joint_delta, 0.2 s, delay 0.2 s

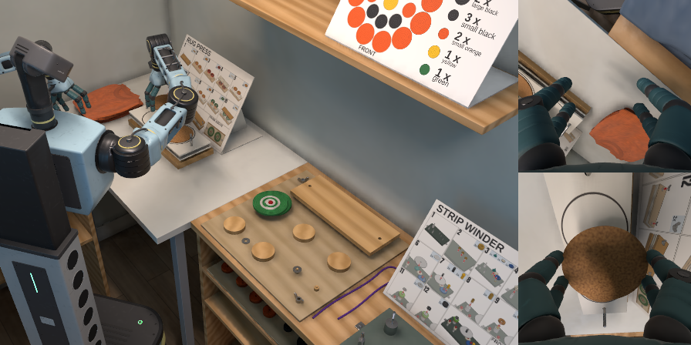R joints 90 13 -75 56 81 -103 81, 588 -99 145, 0 -1 -100, 77 -64 1, 97, tips 18 -56 131, 19 57 131, -19 57 131, -19 -57 131. L joints 98 62 -85 117 -73 83 145, 427 169 160, 3 -31 -95, 1 95 -31, 77, tips 19 47 131, 19 -47 131, -19 -47 131, -19 47 131. Torso joints 609. Base. Camera -1048 -901 1257, 75 21 -63, 27 -96 1

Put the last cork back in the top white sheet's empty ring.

R499501501500501501499485t500505501i501492501m501491501r501508501 L500499500499500500500499t500501500i500500500m500500500r500500500 B499493546
